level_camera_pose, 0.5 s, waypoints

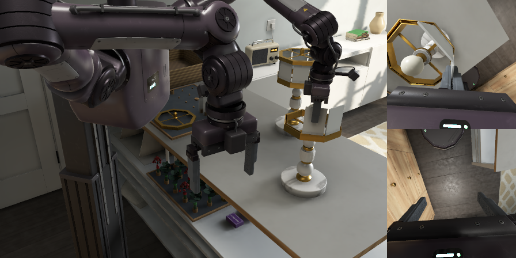R 53 433 606, 0 100 0, 88 0 47, 110. L 367 541 1058, 0 100 0, -25 0 -97, 2. Base. Camera 1594, 0 48 88, 100 1 0
R513608401500600500588500547110 L592635515500600500475500403002 B500500500

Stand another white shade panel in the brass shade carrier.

L592635515500600500475500403020
